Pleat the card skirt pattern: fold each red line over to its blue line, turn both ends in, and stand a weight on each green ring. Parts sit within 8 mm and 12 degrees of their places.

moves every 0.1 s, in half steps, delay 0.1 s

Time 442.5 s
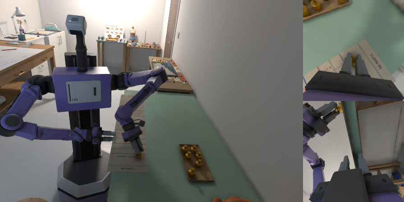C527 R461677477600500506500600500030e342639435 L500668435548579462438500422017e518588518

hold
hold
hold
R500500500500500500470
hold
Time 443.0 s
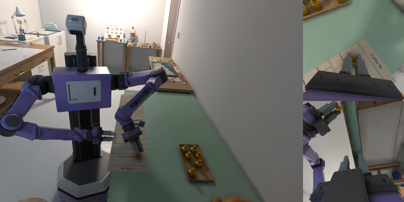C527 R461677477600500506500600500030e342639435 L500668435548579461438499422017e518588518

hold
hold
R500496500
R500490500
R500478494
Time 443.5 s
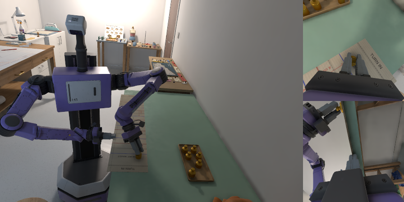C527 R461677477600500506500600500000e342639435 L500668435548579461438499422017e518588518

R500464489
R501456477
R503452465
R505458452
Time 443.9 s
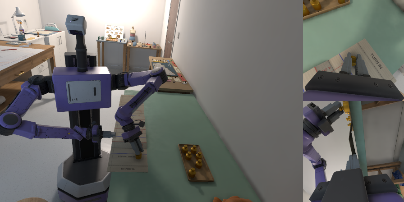C527 R461673476600500506500600500000e341636434 L500668435548579461438499422017e518588518

R505470444
R505486438
R505500435
R505518438
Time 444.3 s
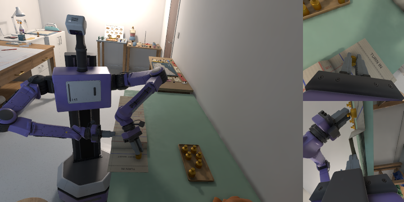C527 R461668468600500507500600500000e338631432 L500668436548579461438499422017e518588518

R504532442
R502544455
R501550469
R501546483 L500500500
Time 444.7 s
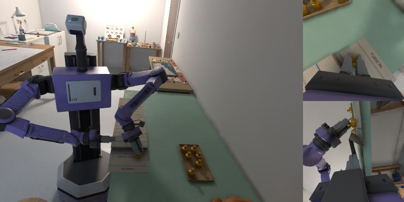C527 R462671459600500507501600499000e337631432 L500668436547579461438499422017e518588518

R499534493 L500496500
R499522499 L499490501
L494482505
L483478514
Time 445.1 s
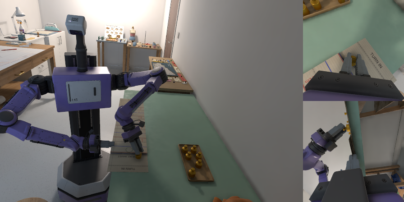C527 R462676457600500506500600499000e338633433 L500668436547579462438500422017e518588518

L467484526
L455490537
L445496543
L442498546
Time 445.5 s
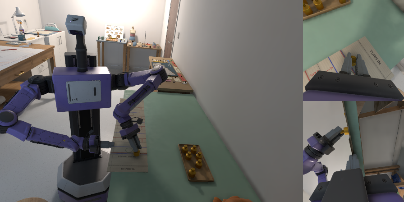C527 R462677457600500506500600499000e338634433 L496666439547579462438500422017e518586519

L446502542
L458504534
L472510520
L485512511
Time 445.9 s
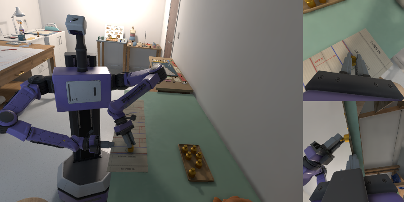C527 R462677457600500506500600500000e338634433 L488666445548579462437500422017e516584517

L494512505
L497508503
hold
L499502501
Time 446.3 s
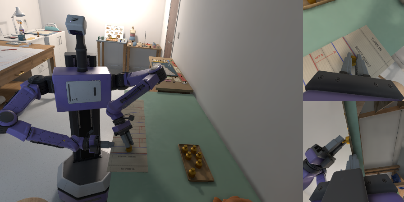C527 R462677457600500506500600500000e338634433 L486668447548579462438500422017e516585516

hold
hold
hold
R500498500500500500530 L500502500500500500515
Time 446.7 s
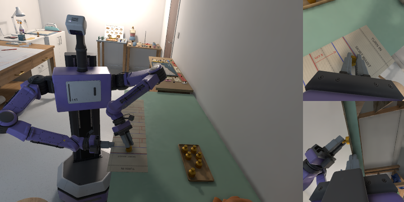C527 R462677457600500506500600500000e338634433 L486668447548579462438500422017e516585516

hold
hold
hold
R497500500 L500494500
R490500498 L500482500
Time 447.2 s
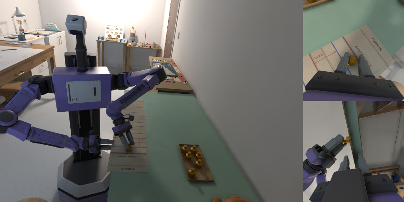C527 R462677457600500506500600500030e338634433 L486668447548579462438500422032e516585516

R477500499 L506462500
R463500499 L514438498
R456500503 L539432492500498500500
R459500506 L571440486500496500500
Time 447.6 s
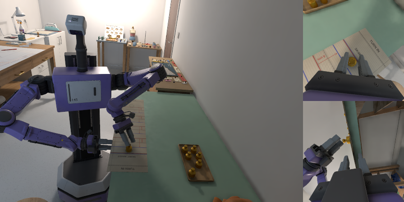C527 R459677457600500506500600500030e336633433 L487662446547579462438500422032e516583518

R468500521 L601458480500494500511
R480500546 L626478474500492500500
R489502576 L637490471500492500500
R491502599 L644496470501492499500
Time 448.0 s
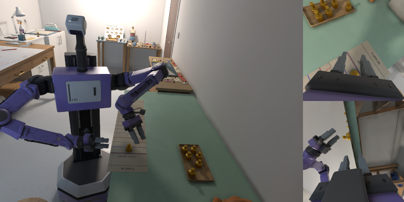C527 R454677461600500506500600500030e331633434 L502656443548579463440499420043e520583527

R492502614500498500500 L645496471501492499500
R491502620 L647498470500492500500
R493500613 L647498470499492499500
R494500596 L647500470499492499500
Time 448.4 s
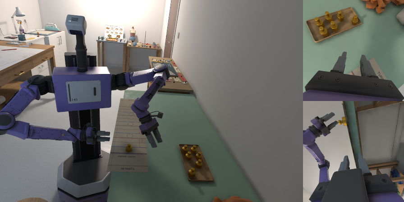C527 R452677478600500506500600500030e333638435 L524655438550580466443500418043e523588533

R496500569 L647498470499492499500
R497500541 L646498469499492499500
L646498469499492499500
L646500469500492500500
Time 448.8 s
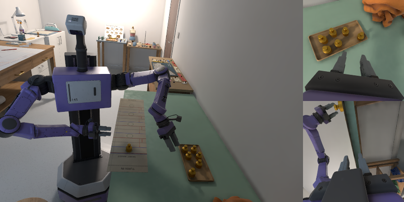C527 R452677488600500506500600500030e337644436 L547655434551580468447500415043e525591533

R500500503 L643498468500492500500
L638498470499494499500
L620498473499494499500
L593498479
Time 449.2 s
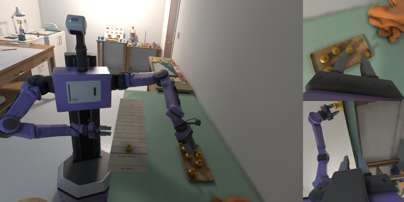C527 R452677489600500506500600500030e337644437 L569655429552580470451500413043e524594527

L560498485
L532498490
hold
L503498497
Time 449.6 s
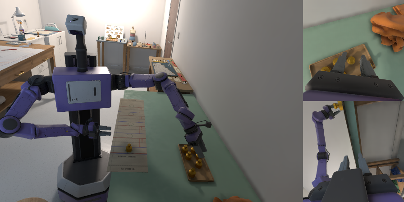C527 R452677489600500506500600500030e337644437 L579655427553580471452500412043e523597522

hold
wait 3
L500506500
L500514500
L500530500
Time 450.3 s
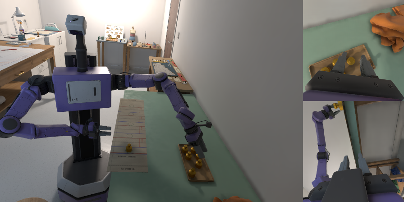C527 R452677489600500507500600500030e337644437 L579655427553580471452500412043e523598521

L500544500
L499554501
L499556501
L499548501
